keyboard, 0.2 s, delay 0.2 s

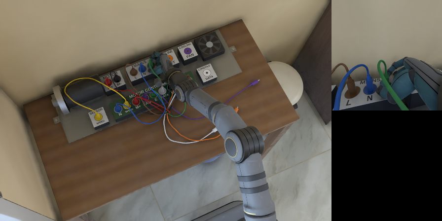R -71 1369 692, -73 64 23, 16 -16 97, 1, tips 19 29 90, 17 48 91, 5 38 53. Base. Camera 1424, -1 94 35, 100 1 0

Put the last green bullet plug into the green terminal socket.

> d11 r9 s2 k1 z4 thumb 0 -2 -1 index -1 2 0
